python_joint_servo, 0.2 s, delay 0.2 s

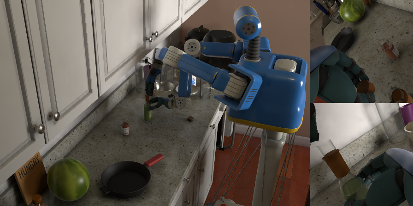R joints 95 16 -132 99 -162 84 47, 619 -9 89, 77 51 -38, 56 -83 1, 36, tips 17 21 124, 22 72 126, 5 72 125. L joints 106 17 -105 65 102 -102 151, 591 22 206, -1 0 -100, 2 -100 0, 19, tips 16 -30 124, 21 -65 125, 4 -63 125. Torso joints 740. Camera -165 1802 1194, 33 -81 -48, -93 -38 0
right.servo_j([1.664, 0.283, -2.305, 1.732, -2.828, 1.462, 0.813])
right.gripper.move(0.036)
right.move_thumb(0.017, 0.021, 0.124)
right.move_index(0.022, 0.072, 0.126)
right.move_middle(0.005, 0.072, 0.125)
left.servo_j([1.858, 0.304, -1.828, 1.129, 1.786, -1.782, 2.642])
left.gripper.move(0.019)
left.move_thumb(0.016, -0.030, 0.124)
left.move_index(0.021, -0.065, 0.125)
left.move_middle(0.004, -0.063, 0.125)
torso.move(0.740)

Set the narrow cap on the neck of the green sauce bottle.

right.servo_j([1.658, 0.280, -2.306, 1.726, -2.826, 1.453, 0.811])
right.gripper.move(0.021)
right.move_thumb(0.019, 0.060, 0.109)
right.move_index(0.020, 0.046, 0.117)
right.move_middle(0.005, 0.059, 0.121)
left.servo_j([1.820, 0.126, -1.827, 0.782, 1.749, -1.822, 2.483])
left.gripper.move(0.004)
left.move_thumb(0.017, -0.044, 0.120)
left.move_index(0.020, -0.056, 0.122)
left.move_middle(0.004, -0.058, 0.123)
